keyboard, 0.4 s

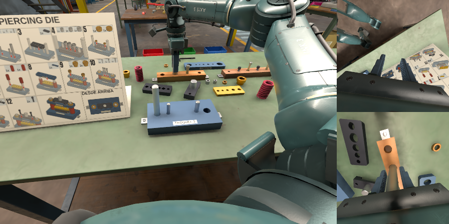R 28 273 574, 1 100 -1, -10 1 99, 35. L -324 102 151, 0 100 0, -79 0 61, 40. Base. Head -32 43. Camera 333, 0 68 73, 100 0 0

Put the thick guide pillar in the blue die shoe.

R> f1 x24
